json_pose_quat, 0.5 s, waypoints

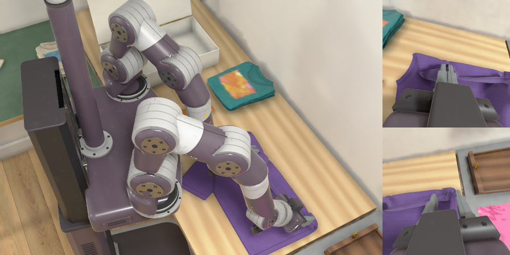R 470 -236 101, 71 19 -68, 26 -97 0, 46. L 409 15 95, 76 19 -62, 24 -97 -1, 5. Base. Camera -11 -793 1313, 16 61 -78, 97 -26 0
{"right": {"position": [0.470, -0.236, 0.101], "rotation": [0.053, -0.908, -0.119, -0.397], "gripper": 0.046}, "left": {"position": [0.409, 0.015, 0.095], "rotation": [0.056, -0.894, -0.106, -0.431], "gripper": 0.005}, "base": [0.000, 0.000, 0.000]}

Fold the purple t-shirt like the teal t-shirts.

{"right": {"position": [0.464, -0.238, 0.107], "rotation": [0.050, -0.914, -0.117, -0.385]}, "left": {"gripper": 0.007}}
